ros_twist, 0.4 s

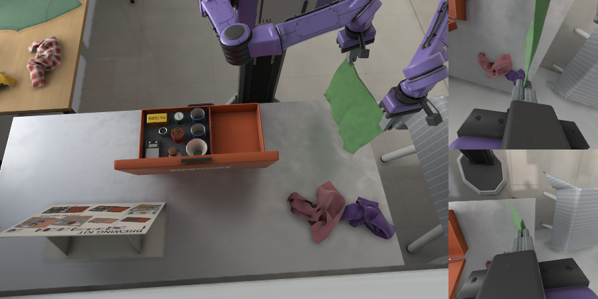R 318 192 330, -4 25 -97, -15 96 25, 2. L 572 234 333, 12 2 -99, -16 99 0, 6. Base. Camera 958 -258 1111, -40 2 -92, 7 100 -1

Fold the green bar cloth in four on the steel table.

right_twist: {linear: {x: 0.020, y: -0.049, z: -0.090}, angular: {x: -0.08, y: 0.00, z: 0.01}}
right_gripper: {position: 0.000}
left_twist: {linear: {x: 0.028, y: -0.049, z: -0.090}, angular: {x: 0.00, y: 0.00, z: 0.00}}
left_gripper: {position: 0.004}
cmd_vel: {linear: {x: 0.000, y: 0.000}, angular: {z: 0.000}}
